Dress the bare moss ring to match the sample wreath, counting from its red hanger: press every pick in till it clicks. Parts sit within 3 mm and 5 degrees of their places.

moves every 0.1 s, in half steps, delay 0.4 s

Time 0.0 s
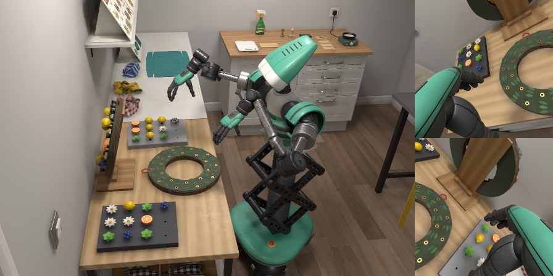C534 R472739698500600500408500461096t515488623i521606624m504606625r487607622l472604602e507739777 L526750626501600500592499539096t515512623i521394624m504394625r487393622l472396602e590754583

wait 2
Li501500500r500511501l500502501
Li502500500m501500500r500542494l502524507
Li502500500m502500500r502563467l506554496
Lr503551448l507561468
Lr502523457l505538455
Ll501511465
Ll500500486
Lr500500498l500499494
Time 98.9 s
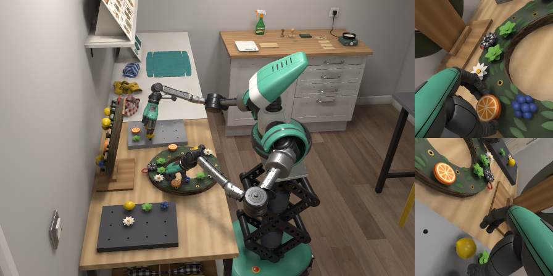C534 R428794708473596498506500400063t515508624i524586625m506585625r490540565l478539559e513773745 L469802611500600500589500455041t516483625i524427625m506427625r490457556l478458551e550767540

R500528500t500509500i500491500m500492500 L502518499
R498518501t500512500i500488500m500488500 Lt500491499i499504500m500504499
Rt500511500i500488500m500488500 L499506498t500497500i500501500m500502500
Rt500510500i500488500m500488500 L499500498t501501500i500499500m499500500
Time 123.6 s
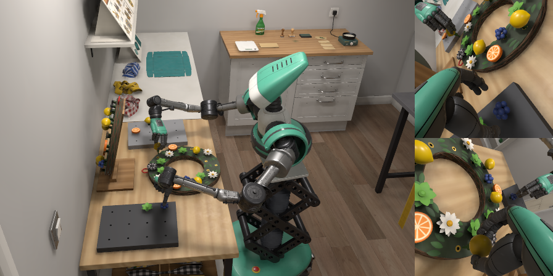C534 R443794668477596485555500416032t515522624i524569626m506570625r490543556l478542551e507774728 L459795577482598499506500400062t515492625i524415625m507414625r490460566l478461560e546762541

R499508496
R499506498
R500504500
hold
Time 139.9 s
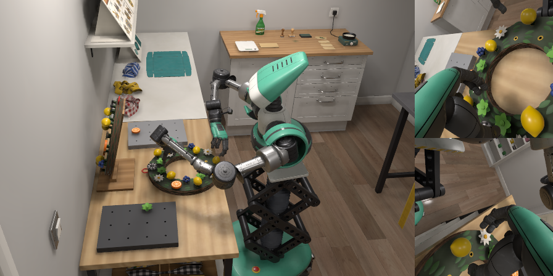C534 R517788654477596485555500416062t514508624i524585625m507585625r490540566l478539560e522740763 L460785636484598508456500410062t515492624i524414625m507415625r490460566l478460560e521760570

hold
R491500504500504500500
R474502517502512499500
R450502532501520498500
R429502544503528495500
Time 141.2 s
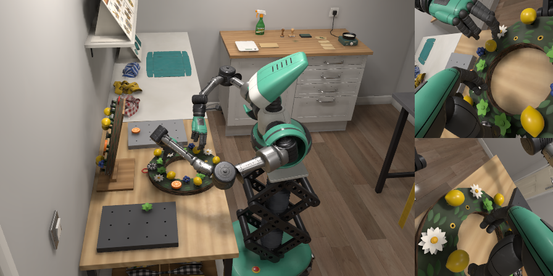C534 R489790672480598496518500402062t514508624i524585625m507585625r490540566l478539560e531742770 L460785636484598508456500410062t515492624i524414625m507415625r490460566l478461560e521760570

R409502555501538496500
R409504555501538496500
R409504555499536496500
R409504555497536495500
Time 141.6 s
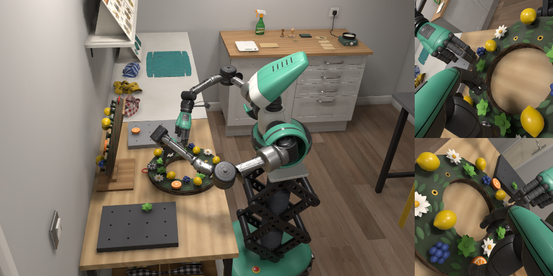C534 R470791684485599501493500400062t514508624i524585625m507585625r490540566l478539560e532742771 L460785636484598508456500410062t515492624i524414625m507415625r490460566l478461560e521760570

R409502555497536495500e479494485
R409504555499538496500 Le498496499
R407504555499538496500
R409502555497536497500
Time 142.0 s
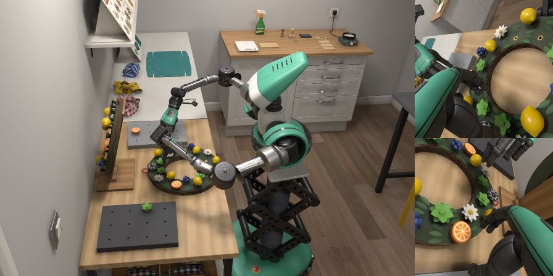C534 R452792695489599503467500406062t514508624i524585625m507585625r490540566l478539560e528743768 L460785636484598508456500410062t515492624i524414625m507415625r490460566l478461560e521760570

R411506554497536497500
R409504555497536497500
R409504555497536497500
R409506555495538497500
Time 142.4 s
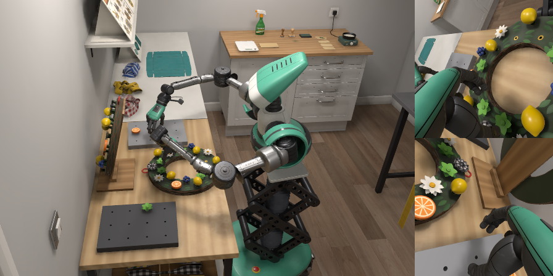C534 R433793707495600504443500418062t514508624i524585625m507585625r490540566l478539560e522741763 L459785636484598508456500410062t515492624i524414625m507415625r490460566l478460560e521759570

R418504549495534497500
R435504538498526499500
R460502523500516500500
R482500509
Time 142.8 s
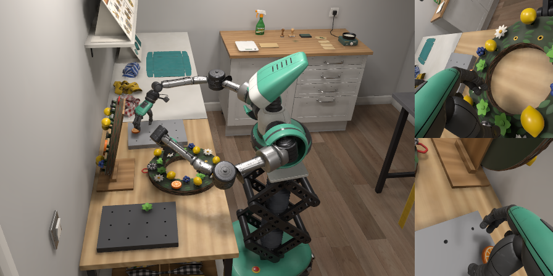C534 R415794719499600501424500435062t514508624i524585625m507585625r490540566l478539560e513743754 L459785636484598508456500410062t515492624i524414625m507415625r490460566l478461560e521759570

R494498502501502502500
R500498500
hold
hold
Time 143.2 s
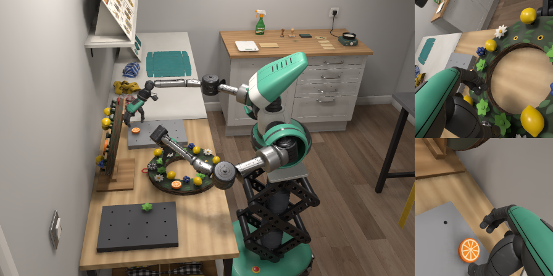C534 R405795725500600500416500446062t514508624i524585625m507585625r490540566l478539560e507745744 L459785636484598508456500410062t515492624i524414625m507415625r490460566l478460560e521759570

R500522500 L495502483499494498500
R502544501 L490504463499486496500
R502552501 L482508439499476496500
R500542500t501504500i500496500m500497500 L476510424497470495500
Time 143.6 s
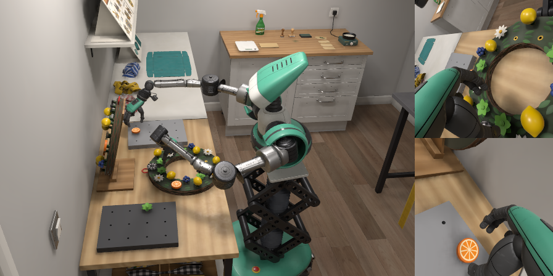C534 R405795725500600500416500446062t514508624i524585625m507585625r490540566l478539560e508745745 L459785636484598508456500410062t515492624i524414625m507415625r490460566l478460560e521759570

R499528498t501510500i500491500m500492500 L474512416498466494500
R500516500t500513500i500488500m500488500 L474512416498464494500
Rt500511500i500488500m500488500 L476512415498466494500
R502502499t500510500i500490500m500490500 L476512415498466492500e516492473
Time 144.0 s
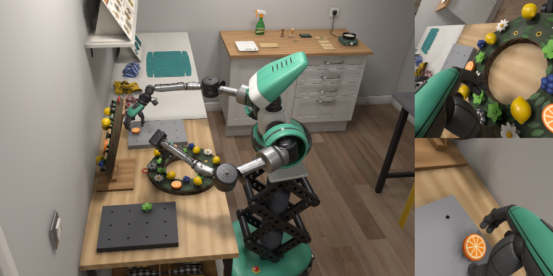C534 R405804725500600500416500446061t515509624i524585625m507585625r490540566l478539560e507749744 L456787625486599504469500405062t515492624i524414625m507415625r490460566l478460560e524760565

Rt501502500i499500500m499501500l501500499e500494500 L473512414500466492500e514490476
R500500500t501508499i499500500m499501499r500500498l501500498 L473512414500466494500
R500488500t502512498i499498499m500499498r500500497l501500497 L473512414500466494500
R500470500t501510498i500495499m500497498r500500497 L474512416500466494500
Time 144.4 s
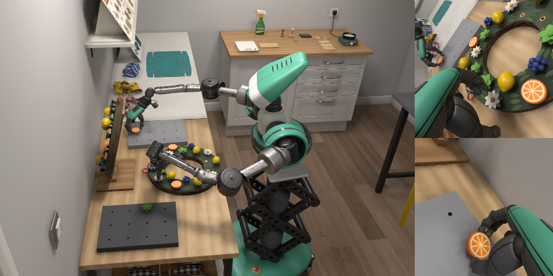C534 R405805725500600500416500446042t515517625i524574626m507574626r490540566l478539560e507750744 L451790607491600501494500400062t515492624i524414625m507415625r490460566l478460560e527759559

R500446500t501511498i499491498m500493498r500500497l501500497 L474512416500466494500
R505436497i499491499m500493499r500500497 L475510420500466494500
R526452481500508500500i499492499r500500497l501500498 L481508435501472496500
R550478462500514500500m500495499r500500497l500500498 L486506454499480498500
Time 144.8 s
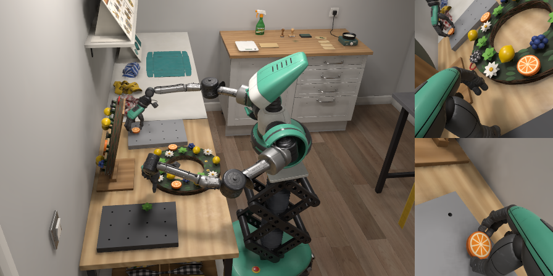C534 R405803725500600500416500446042t515519624i524576625m506576625r490540563l479539557e507748744 L445792590496600500518500402062t515492624i524414625m507415625r490460566l478460560e529758556

R571492446500520500500e553466569 L493504473
R580494435498522501500r500501497l500501498e548462556 L497500488498496501500
R587494430498524499500e542466543
R588496427499526498500e533476531
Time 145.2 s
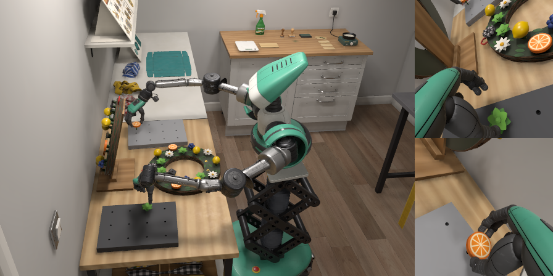C534 R410794721500600500413500450042t515519624i524575625m506574625r490540560l479539554e512743752 L441794576500600500537500407062t515492624i524414625m507415625r490460566l478460560e529757556

R586492428499526498500t500512498m500495499r499501499l500501499 L500498500500500500500
R586496428499526498500
R585492430498526499500
R587494430499526498500r500501499l500501499
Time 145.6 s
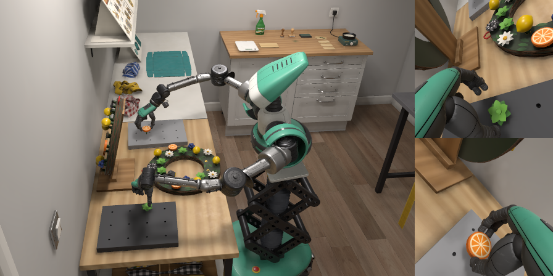C534 R427793708499600500406499465042t515519624i524575625m506574625r490541557l479540552e521736761 L440794575500600500539500408062t515492624i524414625m507415625r490460566l478460560e529756557

R589494429499526498500
R588496427499526498500e481482476
R586498428499526498500e475476467
R586500428499526498500e468472457
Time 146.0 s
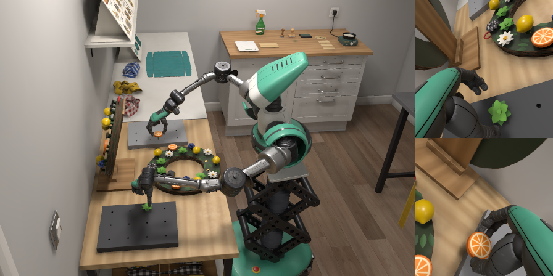C534 R444792693499600500401499483042t515519624i524575625m506575625r490541557l478541551e524734763 L440795575500600500539500408062t515492624i524414625m507415625r490460566l478460560e528756557

R586500428499526498500
R586498428499524498500
R589502429501524496500
R589500429501526496500
